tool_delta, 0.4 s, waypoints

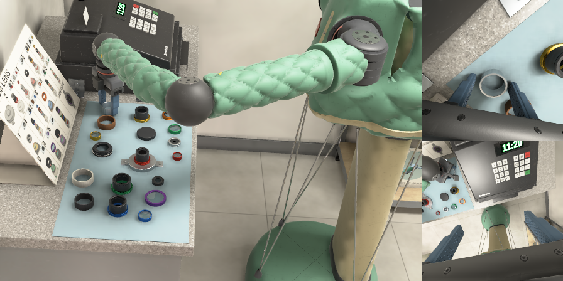R -62 742 1959, 0 100 0, 4 0 100, 110. L -231 1194 1745, 0 100 0, 63 0 -78, 60. Camera 1214, 5 60 80, 100 -8 0

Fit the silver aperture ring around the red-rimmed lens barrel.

R499500500 L500501503500500500500
